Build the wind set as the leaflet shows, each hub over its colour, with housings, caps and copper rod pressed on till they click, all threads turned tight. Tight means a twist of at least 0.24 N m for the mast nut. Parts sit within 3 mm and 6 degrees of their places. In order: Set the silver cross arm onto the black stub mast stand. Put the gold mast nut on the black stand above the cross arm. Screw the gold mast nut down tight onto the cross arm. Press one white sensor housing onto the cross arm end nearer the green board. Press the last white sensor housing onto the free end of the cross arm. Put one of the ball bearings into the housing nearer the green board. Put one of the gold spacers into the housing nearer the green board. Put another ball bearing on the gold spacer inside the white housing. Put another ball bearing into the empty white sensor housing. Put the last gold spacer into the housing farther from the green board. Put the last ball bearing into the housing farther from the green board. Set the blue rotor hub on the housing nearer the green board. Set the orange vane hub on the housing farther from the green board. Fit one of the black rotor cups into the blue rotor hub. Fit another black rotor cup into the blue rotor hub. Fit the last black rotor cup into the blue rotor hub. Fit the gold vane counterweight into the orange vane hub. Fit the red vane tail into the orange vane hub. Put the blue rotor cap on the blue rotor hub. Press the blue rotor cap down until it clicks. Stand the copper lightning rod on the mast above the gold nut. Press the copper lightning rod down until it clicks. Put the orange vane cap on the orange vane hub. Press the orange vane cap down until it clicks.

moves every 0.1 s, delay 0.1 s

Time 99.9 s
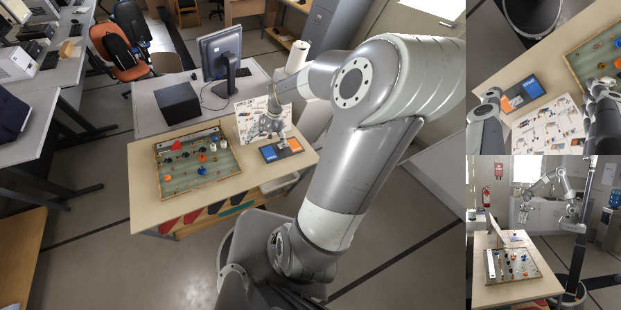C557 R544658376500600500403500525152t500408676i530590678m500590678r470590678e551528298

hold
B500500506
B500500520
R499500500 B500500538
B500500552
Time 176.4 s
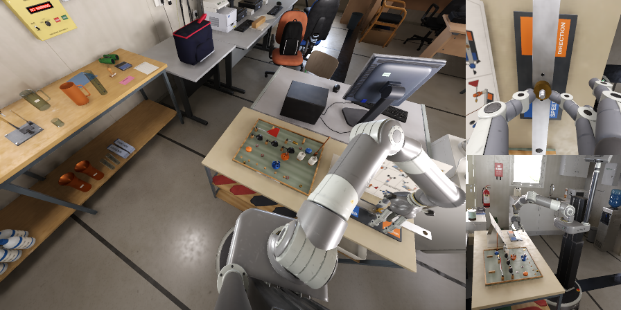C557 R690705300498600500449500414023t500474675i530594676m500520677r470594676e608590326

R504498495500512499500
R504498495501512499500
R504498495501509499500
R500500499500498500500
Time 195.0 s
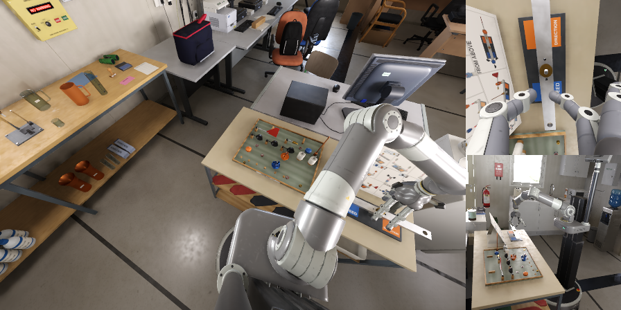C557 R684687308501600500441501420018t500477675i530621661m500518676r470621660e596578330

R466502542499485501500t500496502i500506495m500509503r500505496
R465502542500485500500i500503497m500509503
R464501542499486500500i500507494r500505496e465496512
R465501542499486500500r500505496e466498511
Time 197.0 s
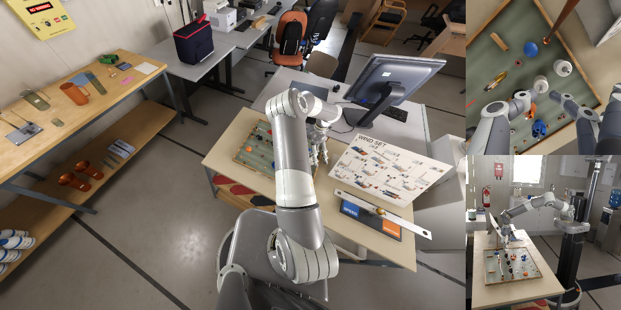C557 R615696390502600495534494406022t500477676i530625657m500521678r470622659e542580345

hold
hold
hold
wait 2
R499504499
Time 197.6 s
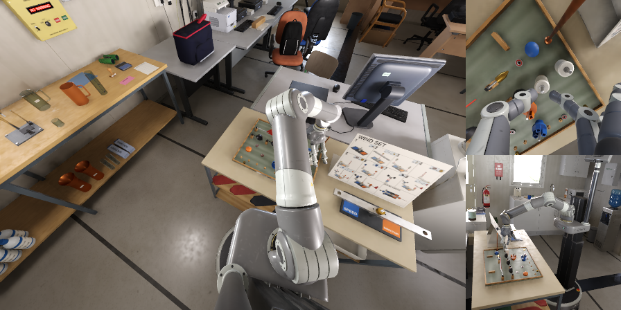C557 R615697390502600495535495406022t500477676i530625657m500521678r470622659e542580345

R497509499501499500500
R497515499
R498518499500499500500
R499516499
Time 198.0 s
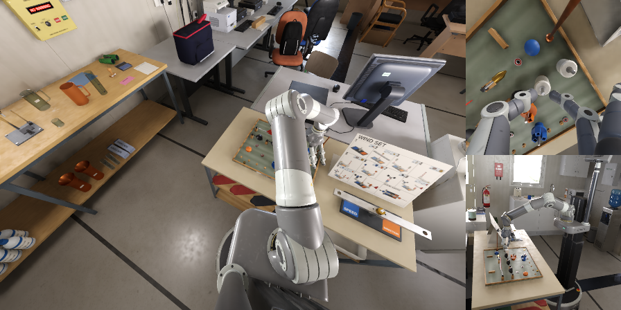C557 R614701390502600496536495407022t500477676i530625657m500521678r470622659e542581346

R499511500e499509503
R500505499
R500501500
hold
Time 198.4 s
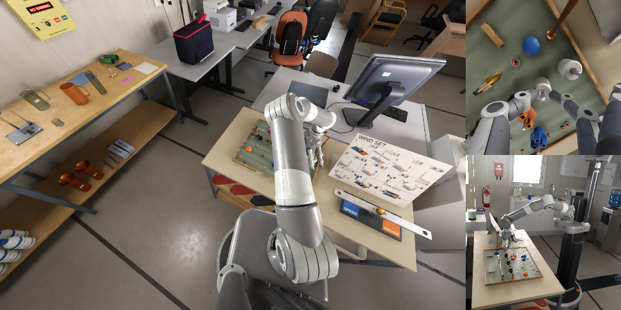C557 R614705390502600496536495407022t500477676i530625657m500521678r470622659e542585347

R500500500
Rt500504500m500496500r500502498
Rt500505500m500495500
hold
Rt500505500m500495500
Rt500505500m500501500
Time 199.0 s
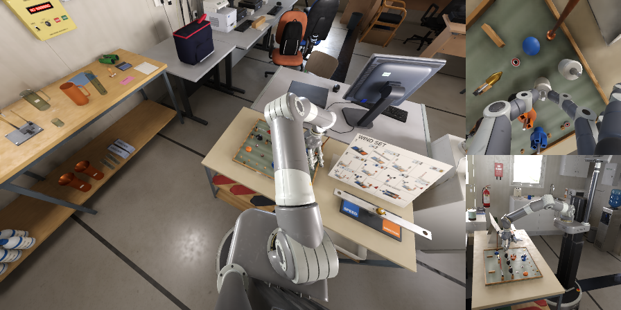C557 R614705390502600496536495407015t500480676i530625657m500518678r470621660e542585347

Rt500505500m500501500
Rt500504498i500498501m500491497r500502498
Ri500497503r500500499
Rt500503498i500496503r500499500
Ri500494505
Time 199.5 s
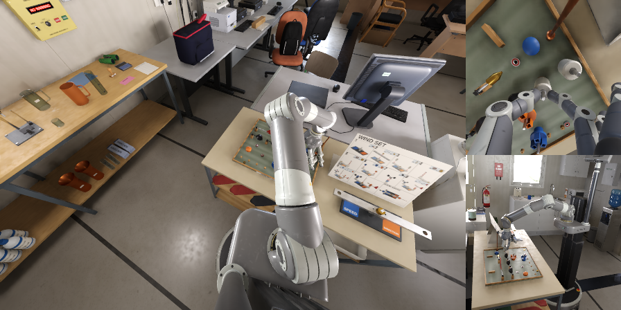C557 R614705390502600496536495407010t500483676i530623658m500516678r470619662e542585347

Rt500504499i500496503m500495498r500502498
Rm500494498
Ri500504497r500503497
R500500500m500495498r500504497
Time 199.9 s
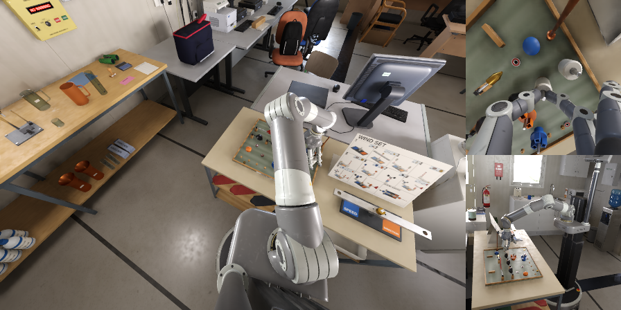C557 R614705390502600496536496407006t500484675i530614666m500513677r470615665e542585347

R500495500
R500488500t500504499m500494498
R501476498t500505498m500493497r500502498
R502466494t500506498i500499501m500492497r500499500
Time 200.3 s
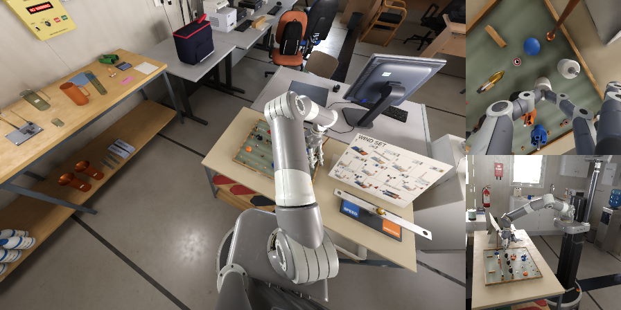C557 R614702390502600496536495407005t500484675i530619662m500512677r470618663e541583346

R507463484t500507497i500498501m500491496r500499501
R512468472i500498502m500490496r500495503
R517478461t500508497i500498501m500488496r500494504
R520487455499501501500t500508497i500495503m500487495r500497502
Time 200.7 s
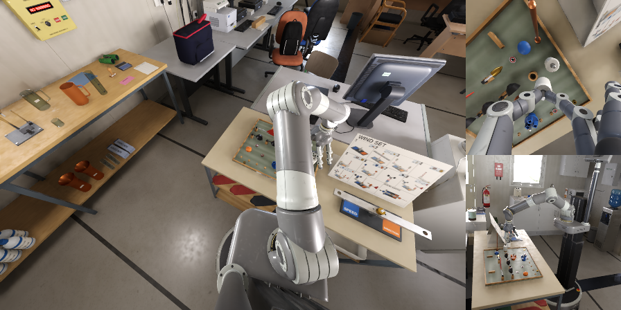C557 R617687381502600496536496407003t500485675i530617664m500512677r470615665e541572341

R520493453t500509496m500486494
R520494454500501500500t500510496i500493505m500485493r500505496
R520493454t500511496i500492505m500484493r500504497
R520493454t500512495i500492505m500483492r500503498e513487492
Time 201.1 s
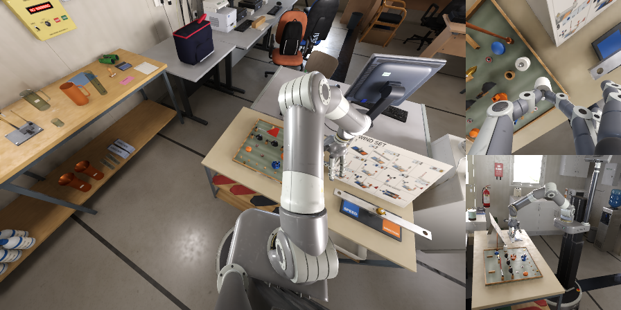C557 R626684360502600497535496406003t500485675i530610668m500511677r470609670e546562336

R520493454499501500500
R520493454t500513495i500495502m500481491r500503498
R520495453t500514494i500495502m500479490r500501499
R519499454
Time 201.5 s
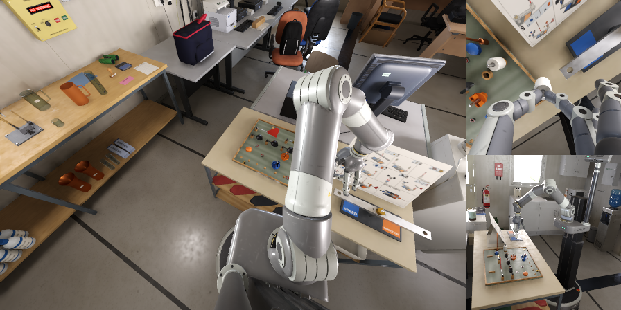C557 R635682340502600496534496406002t500486675i530602673m500511677r470611668e553556332

R516508462t500515493i500496502m500477489r500498501
R513516471i500496502r500496503
R508516481499501500500i500496502r500494504
R504511490
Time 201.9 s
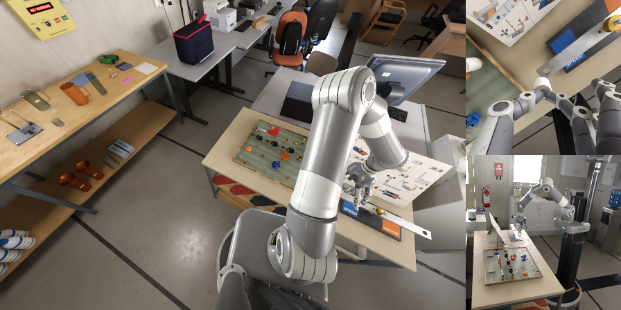C557 R642686324501600496534496406002t500486675i530597675m500511677r470609670e563555329

R502504496i500498501r500499500
R500501499r500500499
Rr500499500
Rr500495503
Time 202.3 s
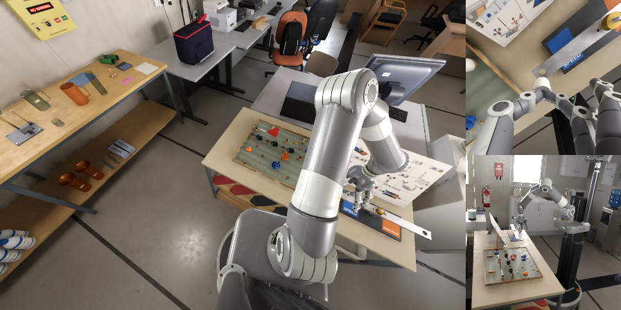C557 R643688322501600496533495406001t500486675i530595676m500511677r470605672e566556330

Rr500493504
hold
Rr500498501
Rr500499500
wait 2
R503499501r500497501
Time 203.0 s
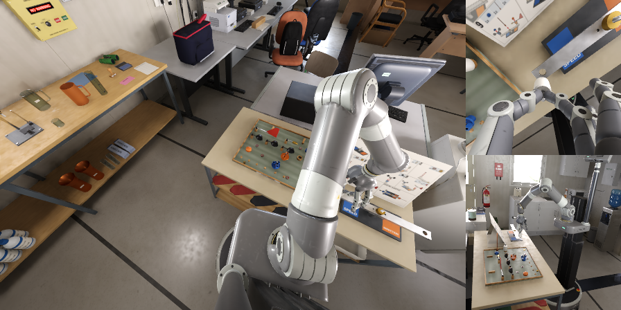C557 R643688322501600495533495406001t500486675i530595676m500511677r470598675e565556330

R507499502
R513500503
R516500504
R512502503499500501500
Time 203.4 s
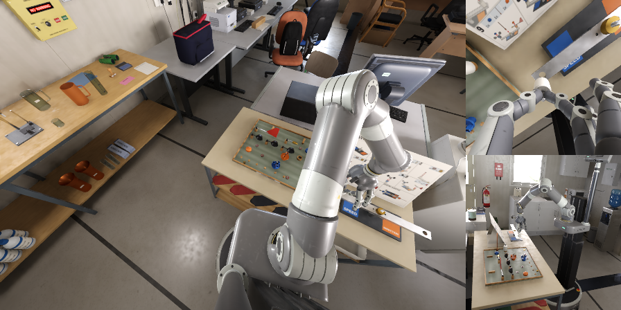C557 R646688323501600495533495406001t500486675i530595676m500511677r470595676e567558330

R506503502
R502502501
hold
hold
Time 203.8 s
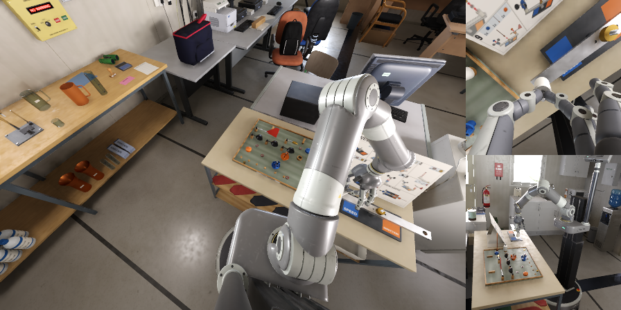C557 R649689324500600494533495406001t500486675i530595676m500511677r470595676e570560331

hold
hold
R500500500
R500501500
R500503500
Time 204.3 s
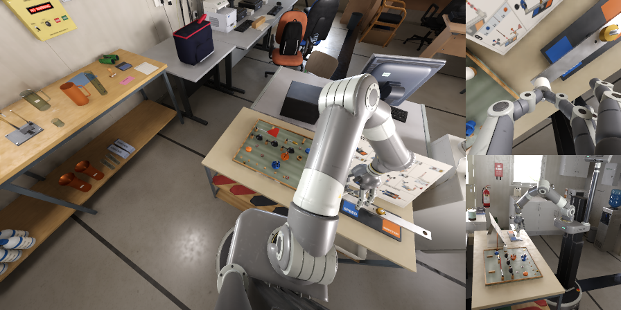C557 R649689324501600494533495406001t500486675i530595676m500511677r470595676e570560331

R500503500
R500504500
R500505500
R500505500
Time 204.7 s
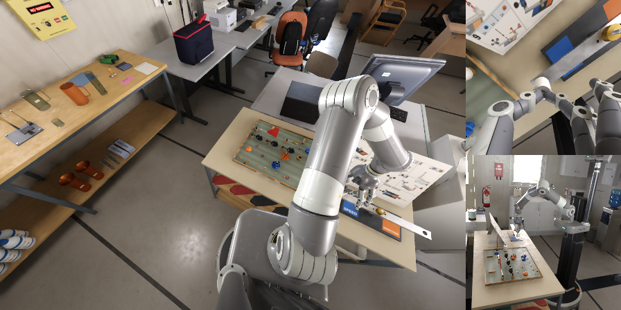C557 R649691324500600494533495406001t500486675i530595676m500511677r470595676e571561332

R500505500
R500505500
hold
R499499500
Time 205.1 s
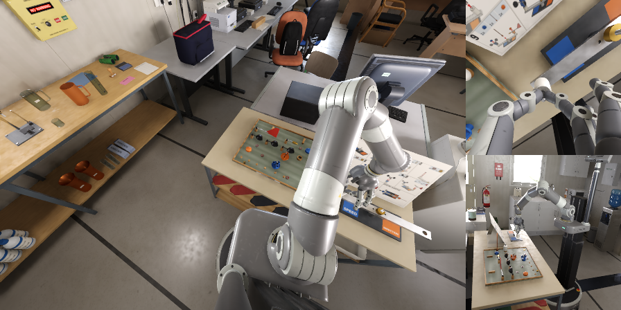C557 R650693325501600495533495406001t500487675i530595676m500511677r470595676e572562332

hold
hold
hold
hold
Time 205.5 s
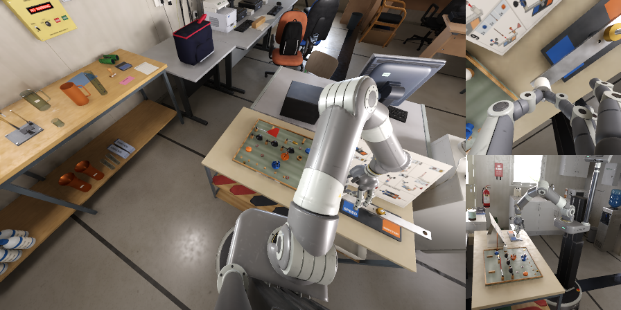C557 R649692325501600494533495406001t500487675i530595676m500511677r470595676e571562332

hold
R499501499
R499504499500499500500
R499505499
R499505499
R500500500
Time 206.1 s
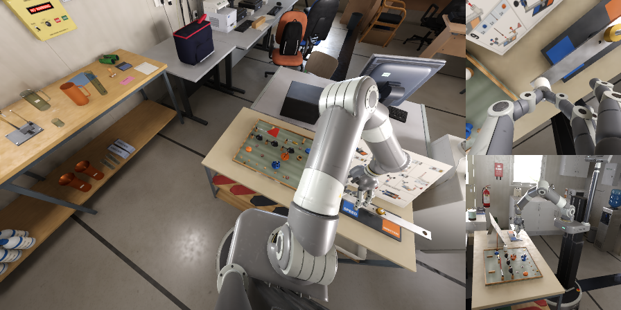C557 R649693325501600495534495406001t500487674i530595676m500511677r470595676e572562332

hold
hold
hold
hold
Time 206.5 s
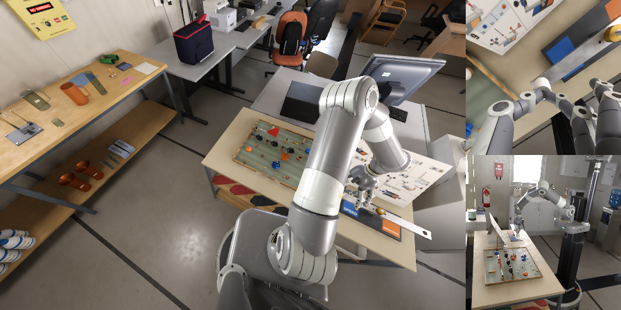C557 R649692325501600495534495406001t500487675i530595676m500511677r470595676e572562332

hold
R499497499
R499494499
R498491499500501500500
R496490499
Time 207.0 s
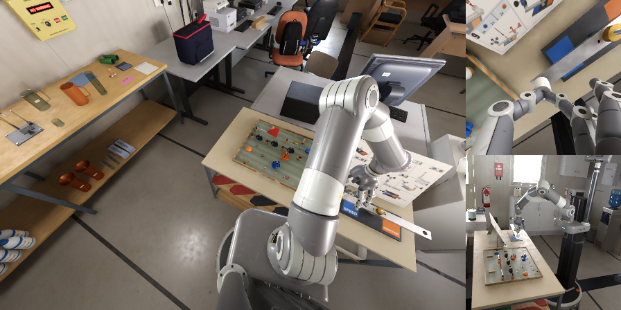C557 R649691324501600494534495406001t500487675i530595676m500511677r470595676e571561332

R491492497
R487496495
R488498495
R490498497
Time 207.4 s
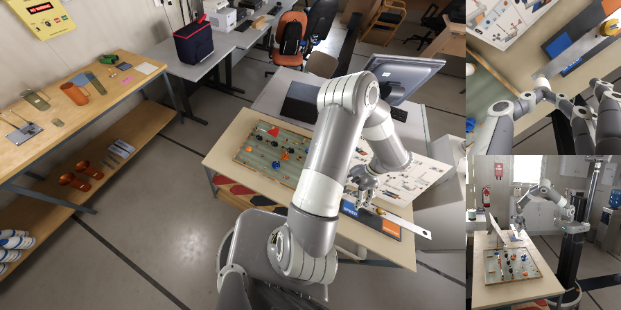C557 R645688323501600494533495406001t500487675i530595676m500511677r470595676e568558330

R495499499
hold
R500500500t500514494m500477488
hold
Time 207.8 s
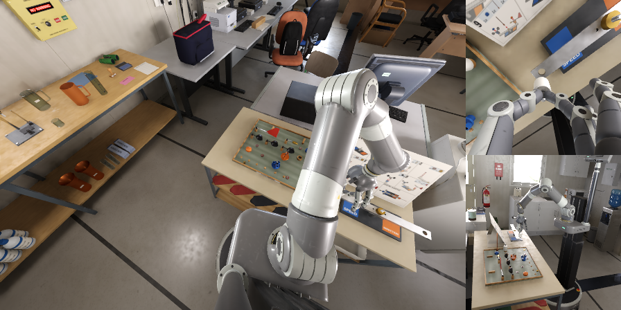C557 R643688322501600494533495406001t500487675i530595676m500511677r470595676e566557330

hold
hold
hold
hold
